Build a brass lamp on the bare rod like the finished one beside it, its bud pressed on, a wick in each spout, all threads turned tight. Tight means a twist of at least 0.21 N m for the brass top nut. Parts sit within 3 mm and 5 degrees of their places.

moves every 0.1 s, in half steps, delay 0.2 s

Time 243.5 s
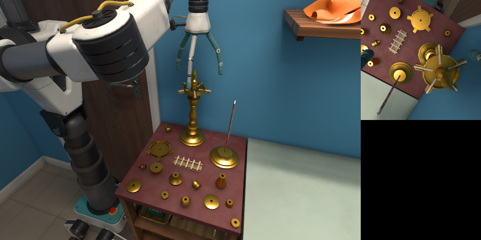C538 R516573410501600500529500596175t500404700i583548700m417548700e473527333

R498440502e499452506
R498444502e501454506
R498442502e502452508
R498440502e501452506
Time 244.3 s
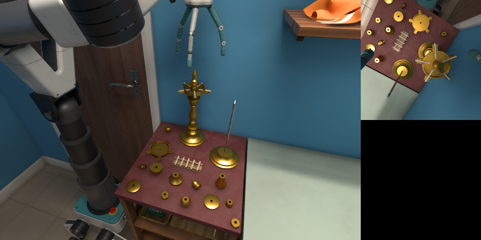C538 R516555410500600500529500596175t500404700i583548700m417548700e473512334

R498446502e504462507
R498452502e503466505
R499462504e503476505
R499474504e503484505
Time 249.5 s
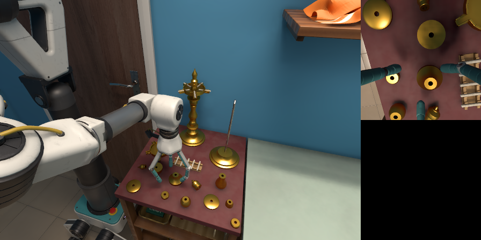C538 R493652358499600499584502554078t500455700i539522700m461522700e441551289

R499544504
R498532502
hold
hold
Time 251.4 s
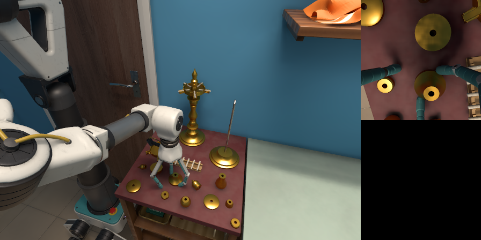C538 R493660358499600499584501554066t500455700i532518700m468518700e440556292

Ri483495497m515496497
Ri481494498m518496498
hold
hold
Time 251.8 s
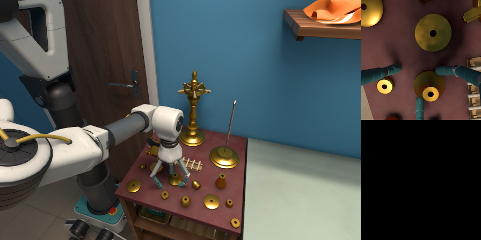C538 R493661358499600499584501554065t500455700i531517699m468516698e440556292

hold
R498498500
R500496500
R502482498
R509462496
R532428485
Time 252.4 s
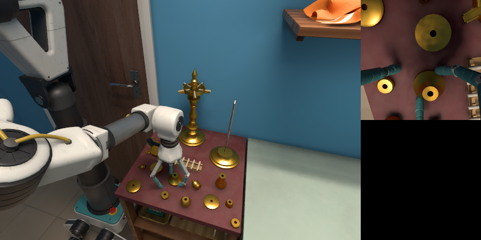C538 R493660358499600499584501554064t500455700i531516700m468516700e440556292

R556396476e523438481
R579372469e534424485
R594362470e542418493
R602356479e546420505
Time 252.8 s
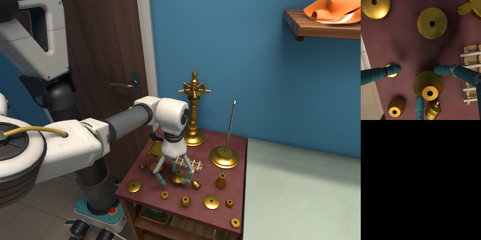C538 R498650355499600499584502554064t500455700i531515700m468516700e441552290

R604354490e551422518
R603350505e556424531
R599348522e558428543
R592348540500502498500e563426554
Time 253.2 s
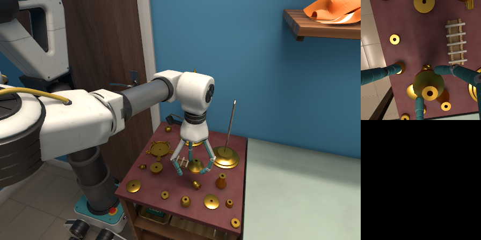C538 R514629351499600499584501554064t500455700i531515700m468516700e448540290

R587350555e563426564
R582354571500500498500e564430579
R579360583e565428593
R574372601
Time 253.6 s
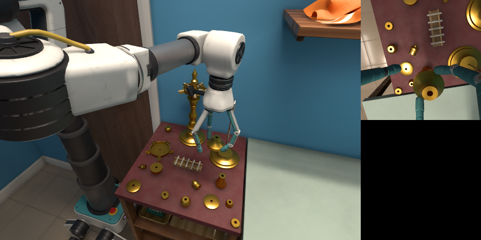C538 R529606357499600499585501553064t500455700i531515700m468516700e457528298

R569388612
R555416617
R542446612
R530474596
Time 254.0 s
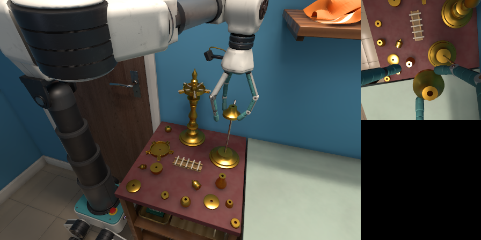C538 R541587372499600499584501554064t500455700i531515700m468516700e467518314

R520492577
R513500550
hold
hold
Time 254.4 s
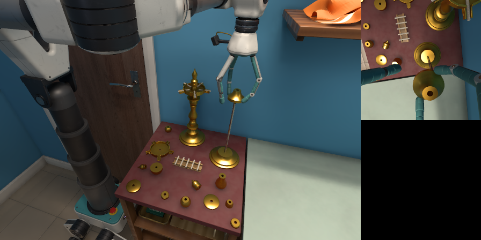C538 R546583386499600499584502554064t500455700i531515700m468516700e473514330

R497498505
hold
R496498503500498500500
hold
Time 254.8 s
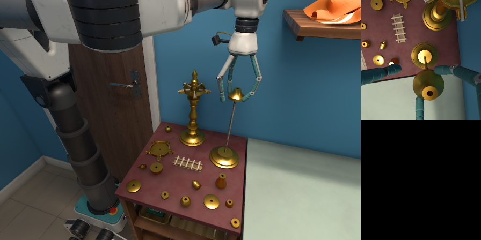C538 R547583388499600499584501554064t500455700i531515700m468516700e473515333

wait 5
R497496505
hold
hold
R496498503502500500500
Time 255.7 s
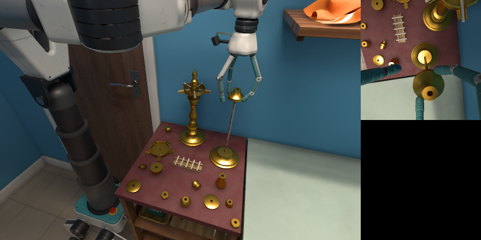C538 R547583388499600499584501555064t500455700i531515700m468516700e473515333

R496502503504500499500
R496508503
R496510503
R496512503
R496510503e500502502
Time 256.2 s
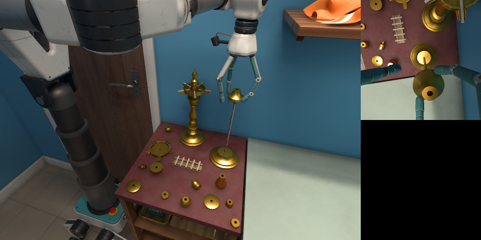C538 R547584388499600500584500555064t500455700i531515700m468516700e473515332

R498512502e501502504
R498512502i498503499m504501500
R499512504i497504498m507501499
R497512505i495506497m510502498
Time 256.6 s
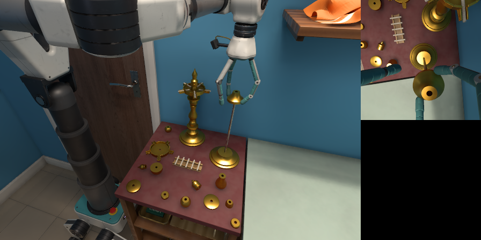C538 R546586388499600501584500555064t500455700i530515700m468516700e473516332

R497512505i492504496m514501497
R495516505i498500499m516499496
R497496505i501496502m517497496
R497492505500500500500i502492504m519496496
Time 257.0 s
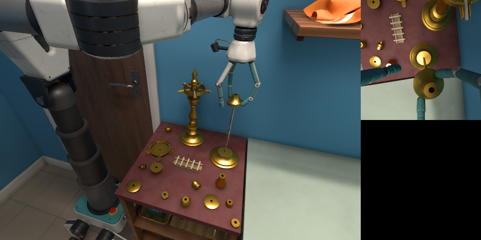C538 R547589388500600501584500554064t500455700i527520698m469519700e473517332

Ri499489504m518494497
R495496505i496489503m515492498
Ri491493501m508491500
Ri497503499m493495503
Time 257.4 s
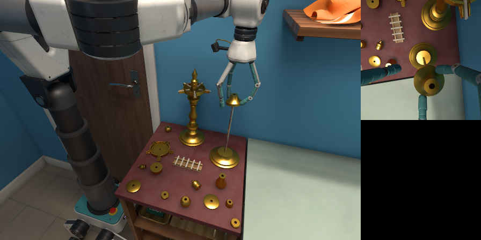C538 R547588388500600501584500554061t500455700i533514701m477518698e473517332

R498500502i500508498m486503503
R498500502i503508498m488506501
Rm493506500
Rm497504500
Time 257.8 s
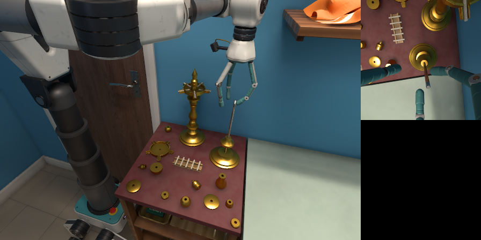C538 R547588388500600501584500554053t500455700i526512701m478510700e473517332

R497498505m499502500
hold
hold
R496498503
Rt500504500i507504500m493504500
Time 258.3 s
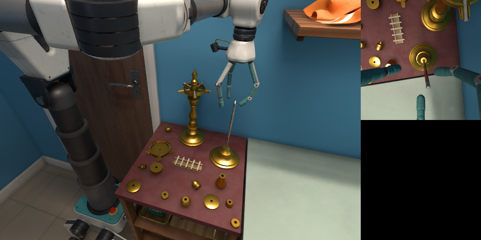C538 R547588389500600501584500554061t500455700i528516700m471517700e473517332

Rt500501500i510506500m490506500
R494498499
R478498490t500498500
R455502479
R423518463498500502500
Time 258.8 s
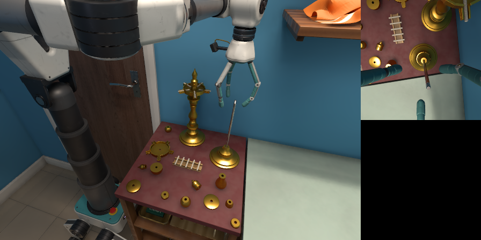C538 R546588388500600501584500554075t500456699i538522700m462522700e473517332

R392542451
R372566443499500504500e453546383
R361582443499500504500e442550381
R360592446e438550390
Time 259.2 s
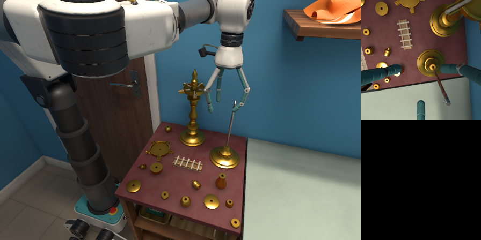C538 R535592383499600500584500554076t500455700i538522700m462522700e470520321

R360596448e434556401
R361600450e430558409
R361602452
R361602452
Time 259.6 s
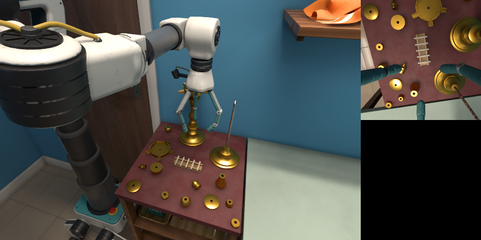C538 R513606373498600500584502554076t500455700i538522700m462522700e460528302

R361602452
R363602451500500500500
R363604453
R363604453
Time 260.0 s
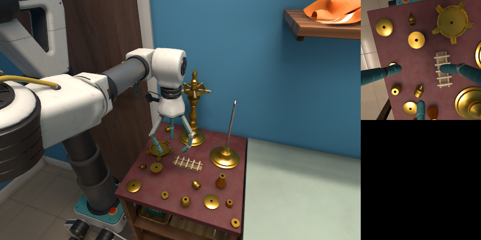C538 R492623365498600500584502554076t500455700i538522700m462522700e448537289

R363604453e400548443
R366604455e399544450
R370602454498500498500e401540456
R388590462
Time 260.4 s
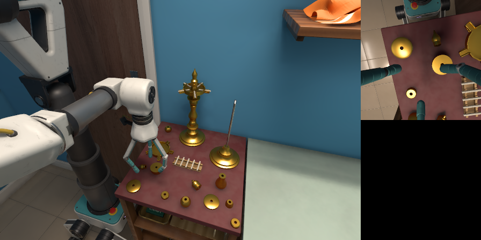C538 R471639357498600500584502554076t500455700i538522700m462522700e433546279

R410574470
R443546483500500500500
R470524492
hold
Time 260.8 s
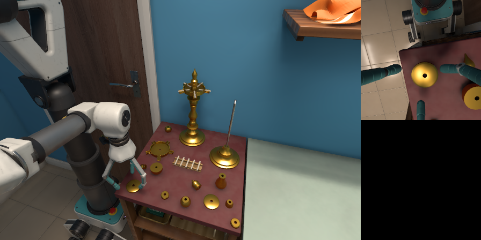C538 R454653351499600499584501554076t500455700i538522700m461522700e420552274

hold
hold
hold
R501510504
R503520504
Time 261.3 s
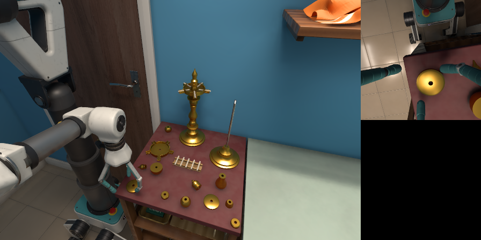C538 R452655350499600499584501554076t500455700i538522700m461522700e417554273

R503530504
R502532502
R500524502
hold
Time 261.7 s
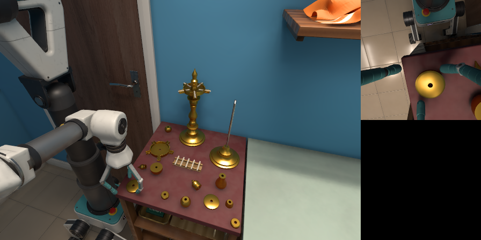C538 R452659350499600499584502554076t500455700i538522700m461522700e417555274

R498504502
Ri501501500
hold
hold
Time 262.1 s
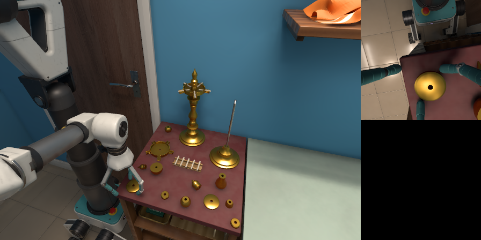C538 R453661350499600499584501554076t500455700i538521699m461522699e417556274

Ri486493500m514493500
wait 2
Ri497499501m503499501
Ri498501501m502500501
Ri499501501m501500501
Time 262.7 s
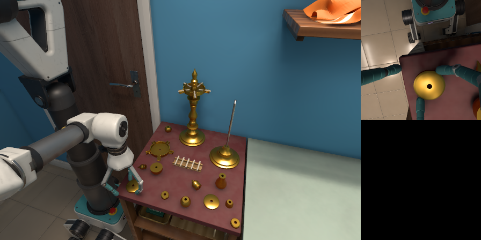C538 R453660351499600500584501554066t500455700i532517700m467517700e417556274

Ri500501501
Ri501501501m499500501
Ri502501501m498500501
Ri503501501m497500501
Ri504501501m496500501
Ri505501501m495501501
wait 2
Ri491497498m509498498
Ri488496497m513497497
Ri485496497m515498497
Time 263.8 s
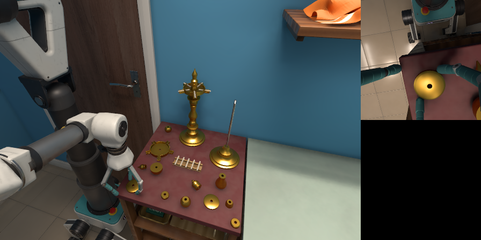C538 R453660351500600500584501554069t500455700i535519701m465518701e416556274

Ri483496496m517497496
Ri480495496m519497496
Ri478495496m521496496
hold
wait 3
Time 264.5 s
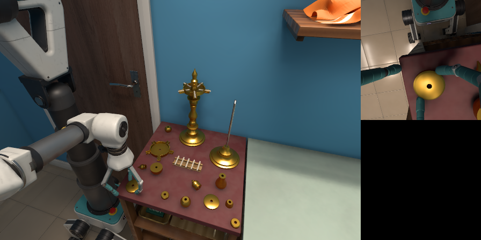C538 R453661351499600500584501554065t500455700i532517699m469517699e416556274

R498496500
R504480499
R514458499
R543426499
R571402499e541444491
R598388498e556434496
R616384498e564430503
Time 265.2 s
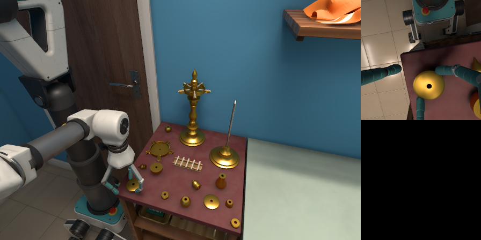C538 R455656350499600499584501554065t500455700i531517700m468517699e418554274

R622384499e565430509
R627384500
R627386502
R629386501
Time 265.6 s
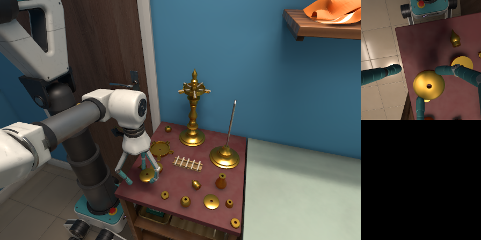C538 R471639349499600499584501554065t500455700i531517700m468517699e427544274

R629386503
R628386508
R628386514500502498500e569438545
R627386520e570438553
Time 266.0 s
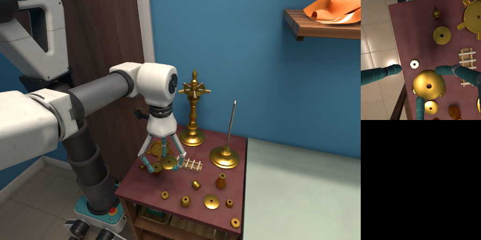C538 R492622349498600499584502554065t500455700i531517700m468517699e438534278

R627388530e572438562
R625390541
R621398560
R618404577
